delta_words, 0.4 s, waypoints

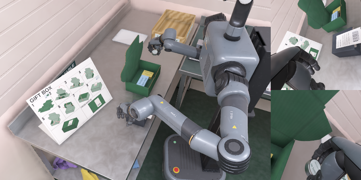R 129 964 1236, 7 99 16, -76 -5 65, 37, tips 15 18 124, 26 71 125, 6 71 125, -14 65 121. L -43 888 620, -25 97 -9, 31 -1 -95, 31, tips 17 -23 124, 26 -70 125, 6 -70 124, -15 -70 121. Base. Camera 1099, 0 74 67, 100 0 0

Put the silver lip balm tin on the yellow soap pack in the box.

R left 36 down 7 near 84 ccw 14 close 15t502514498i499492499m500495499r500500500 L right 0 open 1t500500500i500501500m500500500r500499500 B500500500
